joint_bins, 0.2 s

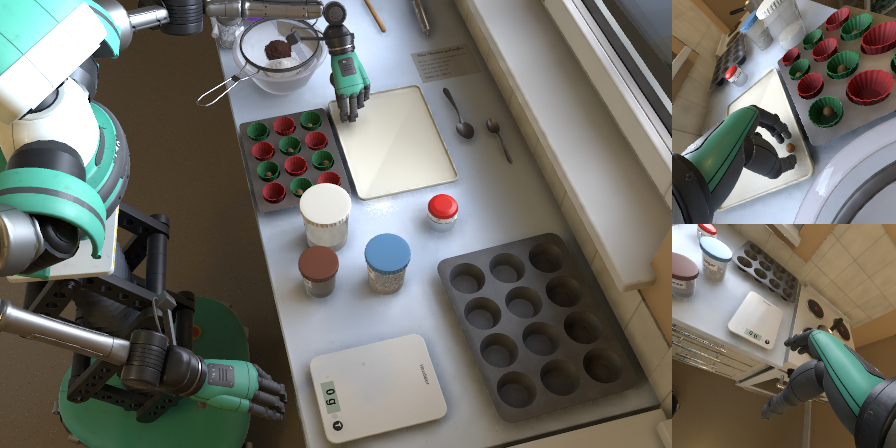R joints 27 146 -54 136 -44 13 163, 298 -435 193, 0 0 -100, 100 0 0, 96, tips 15 -12 123, 21 106 124, 4 106 125, -13 107 122, -28 104 102. L joints 55 47 -53 59 102 -76 -79, 536 316 22, 0 0 -100, -22 98 0, 25, tips 15 -26 124, 24 -67 125, 6 -67 126, -10 -41 66, -21 -39 60. Torso joints 352. Base. Camera 421 -931 1338, 4 58 -82, 99 -10 -2

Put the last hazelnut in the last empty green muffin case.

128 128 128 128 128 128 128 255 128 128 128 128 128 128 128 128 128 128 128 128 128 128 128 127 128 128 128 128 128 127 44 128 127 128 128 130 128 128 130 128 128 128 128 128 128 128 128 128 128 128
